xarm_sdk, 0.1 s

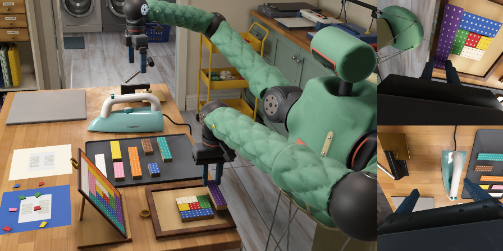R 527 -568 1135, 0 0 -100, 0 100 0, 110. L 517 -14 959, 0 -1 -100, 97 -24 0, 28. Camera 1068 863 1669, -42 -78 -46, -89 46 3
right.set_servo_cartesian([527.5, -567.8, 1134.8, 179.9, -0.1, 180.0])
right.set_gripper_position(850)
left.set_servo_cartesian([516.9, -14.1, 959.1, -179.9, 0.4, 76.2])
left.set_gripper_position(219)

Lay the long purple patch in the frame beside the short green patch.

right.set_servo_cartesian([527.5, -567.8, 1135.0, 179.9, -0.1, 180.0])
left.set_servo_cartesian([517.1, -11.1, 955.8, -179.9, 0.3, 76.3])
left.set_gripper_position(155)
